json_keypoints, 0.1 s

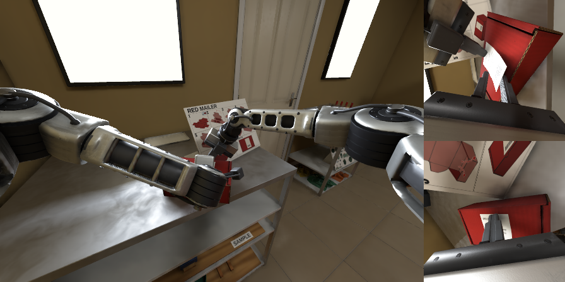R 596 -3 956, 21 47 -86, -14 -85 -50, 0. L 503 26 966, 84 11 -52, -53 10 -84, 26. Base. Camera 131 -2 1258, 90 -2 -43, -3 -100 0
{"right": {"points": [571.0, -59.1, 1058.9, 597.6, 6.0, 961.2, 594.8, -11.1, 951.1]}, "left": {"points": [401.6, 12.0, 1028.9, 490.6, 27.9, 946.7, 515.3, 23.4, 985.4]}, "base": [0.0, 0.0, 0.000]}

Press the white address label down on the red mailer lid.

{"right": {"points": [571.6, -58.3, 1053.8, 597.6, 6.2, 955.5, 594.8, -10.9, 945.5]}, "left": {"points": [400.9, 11.9, 1028.3, 489.6, 28.0, 945.8, 514.3, 23.4, 984.4]}, "base": [0.2, 0.0, 0.000]}
